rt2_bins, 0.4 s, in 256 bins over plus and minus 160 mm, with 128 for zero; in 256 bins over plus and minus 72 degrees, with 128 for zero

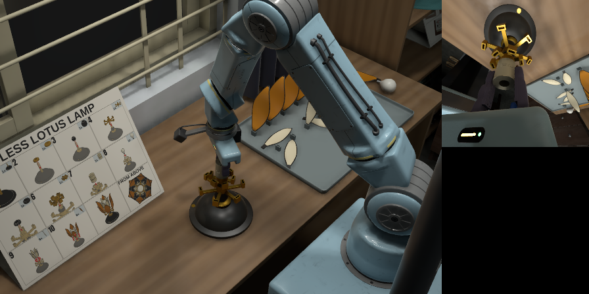R 475 37 175, 0 0 -100, 88 -48 0, 32. Base. Camera -205 781 1139, 50 -54 -67, -73 -69 2

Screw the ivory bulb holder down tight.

0 121 123 128 128 128 47 255 128 128 128
